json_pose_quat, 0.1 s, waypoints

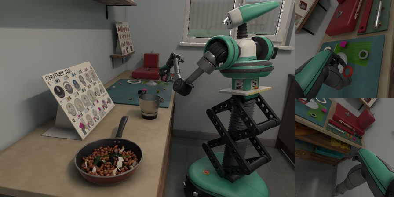R 471 -270 959, 0 0 -100, 90 43 0, 96, tips 15 -12 123, 21 106 124, 4 106 125, -13 107 122, -28 104 102. L 571 185 865, 1 11 -99, -100 -2 -2, 19, tips 15 -23 124, 15 -70 125, 7 -44 63, -10 -41 57, -21 -41 51. Base. Camera -697 1223 1244, 78 -54 -32, -56 -83 3
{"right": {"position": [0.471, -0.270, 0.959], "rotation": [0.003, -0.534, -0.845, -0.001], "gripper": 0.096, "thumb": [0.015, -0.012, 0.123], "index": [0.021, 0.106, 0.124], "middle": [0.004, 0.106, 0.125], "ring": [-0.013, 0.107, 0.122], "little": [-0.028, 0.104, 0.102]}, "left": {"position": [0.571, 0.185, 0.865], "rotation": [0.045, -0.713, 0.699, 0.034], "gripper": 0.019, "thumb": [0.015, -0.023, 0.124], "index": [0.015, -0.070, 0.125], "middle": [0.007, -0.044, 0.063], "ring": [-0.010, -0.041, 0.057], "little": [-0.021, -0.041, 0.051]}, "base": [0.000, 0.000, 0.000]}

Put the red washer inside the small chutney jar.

{"right": {"rotation": [0.001, -0.533, -0.846, 0.001]}, "left": {"position": [0.553, 0.214, 0.874], "rotation": [0.042, -0.711, 0.701, 0.038], "gripper": 0.004, "thumb": [0.016, -0.033, 0.123], "index": [0.016, -0.060, 0.124], "middle": [0.007, -0.045, 0.063], "ring": [-0.010, -0.042, 0.057], "little": [-0.021, -0.040, 0.052]}}
